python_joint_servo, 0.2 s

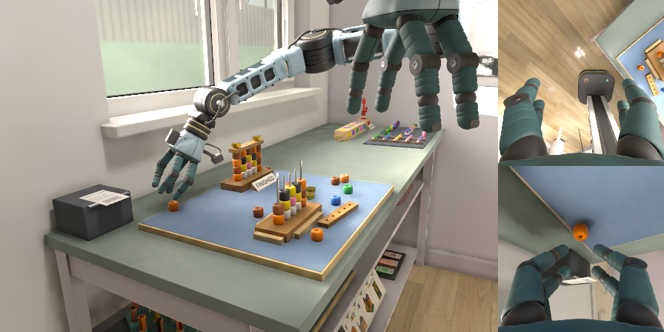R joints 86 44 -110 63 -85 35 95, 686 -315 74, 54 14 -83, -26 97 0, 34, tips 19 -25 131, 19 25 131, -19 25 131, -19 -25 131. L joints 114 49 -97 105 -72 97 -33, 446 185 289, 0 0 -100, 0 -100 0, 112, tips 19 66 131, 19 -66 131, -19 -66 131, -19 66 131. Torso joints 638. Base. Camera 684 526 337, -21 -94 -26, -97 23 -4
right.servo_j([1.510, 0.768, -1.918, 1.099, -1.478, 0.610, 1.657])
right.gripper.move(0.034)
right.move_thumb(0.019, -0.025, 0.131)
right.move_index(0.019, 0.025, 0.131)
right.move_middle(-0.019, 0.025, 0.131)
right.move_ring(-0.019, -0.025, 0.131)
left.servo_j([1.996, 0.847, -1.694, 1.839, -1.249, 1.686, -0.577])
left.gripper.move(0.112)
left.move_thumb(0.019, 0.066, 0.131)
left.move_index(0.019, -0.066, 0.131)
left.move_middle(-0.019, -0.066, 0.131)
left.move_ring(-0.019, 0.066, 0.131)
torso.move(0.638)
base.move(0.000, 0.000, 0.000)

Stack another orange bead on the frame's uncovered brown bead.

right.servo_j([1.481, 0.755, -1.915, 1.073, -1.472, 0.589, 1.642])
right.move_thumb(0.019, -0.026, 0.131)
